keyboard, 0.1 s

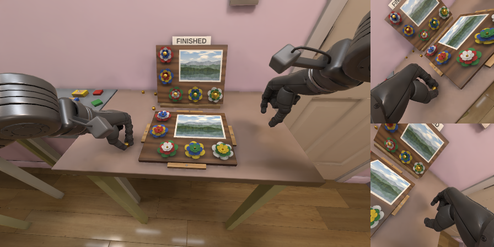R 219 230 273, 0 100 0, 2 0 100, 23, tips 15 21 125, 15 73 126, 7 44 74, -10 40 66, -22 39 59. L -176 303 243, 0 100 0, -33 0 -94, 6, tips 15 -34 125, 24 -53 127, 6 -56 126, -10 -40 66, -21 -39 59. Base. Head 3 26. Camera 1168, -1 69 73, 100 2 0

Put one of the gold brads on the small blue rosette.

R> x1 L> r2 x6 little 1 0 -1
